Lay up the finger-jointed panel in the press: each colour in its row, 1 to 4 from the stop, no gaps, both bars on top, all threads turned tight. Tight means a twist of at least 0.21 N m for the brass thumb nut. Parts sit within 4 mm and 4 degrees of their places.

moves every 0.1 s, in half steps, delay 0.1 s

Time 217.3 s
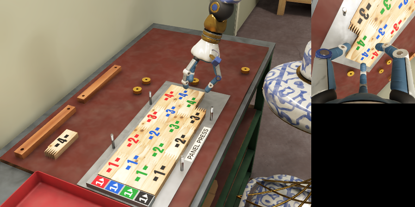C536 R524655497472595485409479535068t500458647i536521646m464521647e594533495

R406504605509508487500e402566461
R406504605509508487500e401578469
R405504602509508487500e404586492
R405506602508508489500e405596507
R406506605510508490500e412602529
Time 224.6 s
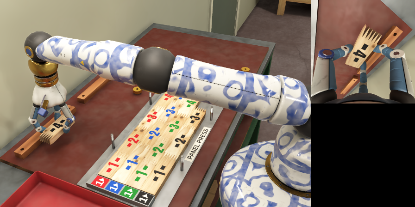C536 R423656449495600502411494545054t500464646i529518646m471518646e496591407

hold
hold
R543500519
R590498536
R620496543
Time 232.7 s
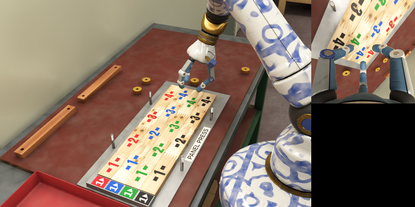C536 R519655494466593488411472535053t500466647i529517646m470517647e534551436

R377502462507504500500
R377502464507504500500
R377502464508506499500
R377502464508506499500
R377502464509506502500
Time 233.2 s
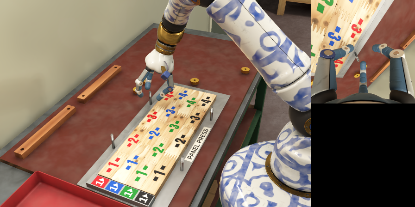C536 R487655485467594497412471538053t500466647i529517646m470517647e523552421

R377502464509506502500
R377502462507506500500
R377502462507504500500
R377502464509504502500
R379502466509506502500
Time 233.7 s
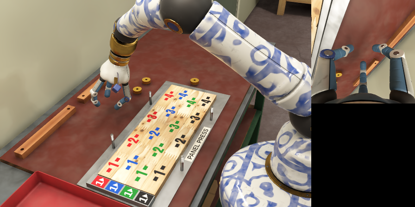C536 R454656475468595504414469540053t500466647i529517646m470517647e512560410

R377502464509506502500
R376502466509504502500
R378502467509504502500
R385502468509504502500
R399502473506504502500
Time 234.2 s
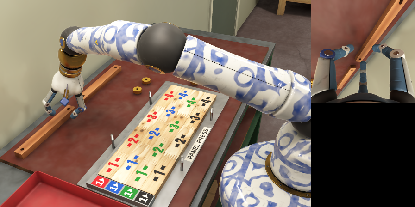C536 R422657466469594513415467541053t500466647i529517646m470517647e500577404

R439502485
R478502496
hold
hold
R500498503502500501500
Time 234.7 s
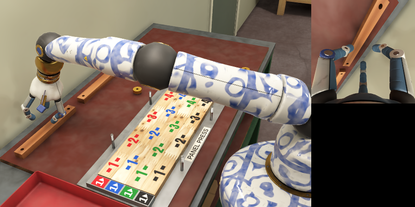C536 R411657463469594515416465542053t500466647i529517646m470517647e497589407

hold
Rt500516502
Rt500522497
Rt500531486
Rt500533477
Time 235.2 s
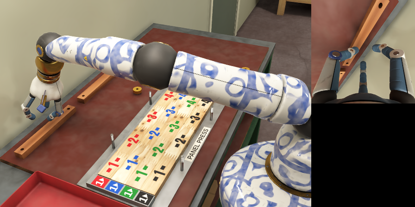C536 R411657463469594516416465541044t500479647i529517646m470517647e497588406

Rt500528477
Rt500521481
Rt500517483
Rt500512482
hold
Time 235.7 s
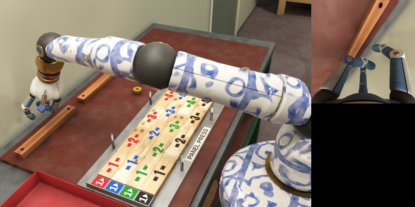C536 R411657463469594516416465541046t500524613i529517646m470517647e497588406

Rt500502492
Rt500500496
hold
Rt500500499
R495514504t500499499
R483538510t500499499
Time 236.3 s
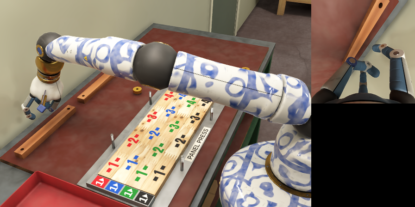C536 R411657463469594516416465541049t500528601i529517646m470517647e497588406

R482556511t500499498
R490560507t500500499
R497548500
R500538500t500501501
R500526500t500501502
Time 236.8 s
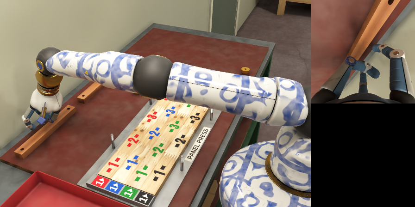C536 R408668465469594516416465541048t500527599i529517646m470517647e496599411

R503512500
R512502494498502496500t500500502
R524496488495502489500
R532494484492500484500t500500501
R536496482492500484500
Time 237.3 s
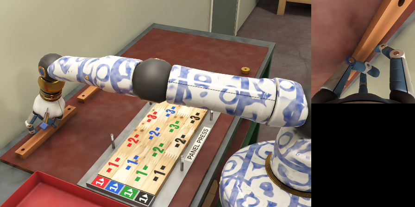C536 R411672464472595515415468543049t500528602i529517647m470518647e496599410

R537496483492500484500e501482498
R537496480492500484500
R537496483492500484500
R536496482492500484500
R527496487492500487500
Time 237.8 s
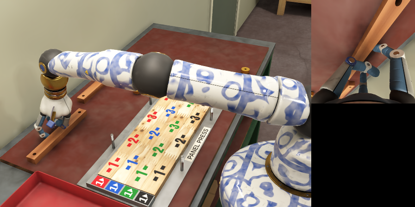C536 R421672459485599508412483544049t500528602i530517647m470518647e496595409

R510494497
R498486503500500497500
R496470502
R496454492
R494444481498500496500
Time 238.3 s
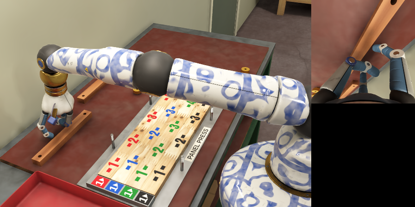C536 R423668457491599505411490545049t500528602i530517647m470518647e496594410

R494454478
hold
hold
R500500500
hold
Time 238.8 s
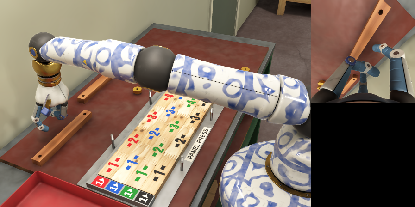C536 R422660454493600504411492545049t500528602i530517647m470518647e497592410

R500502497t500473532i494497500m506496500
R500506497t500441544i499499500m501499500
R498508499t500442535i504502500m496502500
R498510499t500463513
R498510499t500485502m496502500
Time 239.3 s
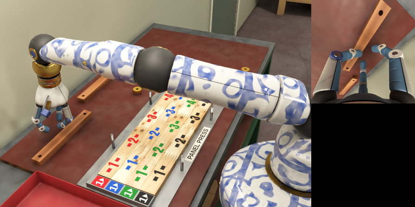C536 R422661454493600504411492545042t500479644i528516647m471517647e497593410

R498510499
R500510500
R500510500t500498501
R498510499
R498510499t500499500
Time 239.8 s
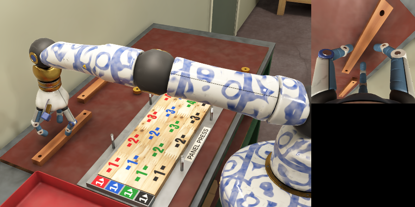C536 R422664453493600504411492545058t500464646i532519647m467519647e496594410

R500514500
R500520500
R500526500
R500528500
R500522500
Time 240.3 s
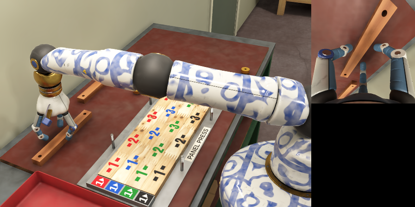C536 R422668453493600504411492545059t500463646i532519647m467519647e496597410

hold
hold
hold
Rt500504502
hold
Rt500504502
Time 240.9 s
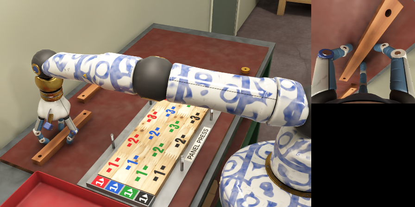C536 R422671453493600504411492545058t500464647i532519647m467519647e496598410

Rt500504502
Rt500505501
Rt500507500
Rt500508500
Rt500508500
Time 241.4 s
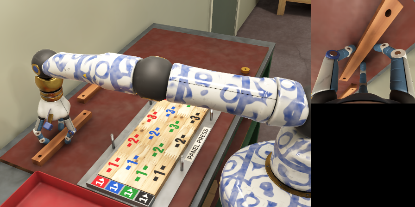C536 R422671453493600504411492545053t500471650i532519647m467519647e496598410

Rt500508499
Rt500510498
Rt500513496
Rt500515494
R500498500t500515494
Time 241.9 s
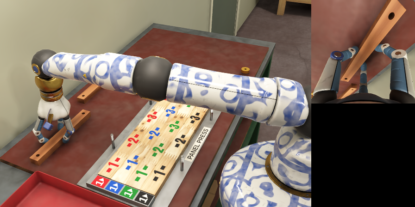C536 R422671453493600504411492545050t500479650i533521647m467521647e496598410

R500486500t500515493
R500470500t500515493
R500452500
R501440498
R503438500
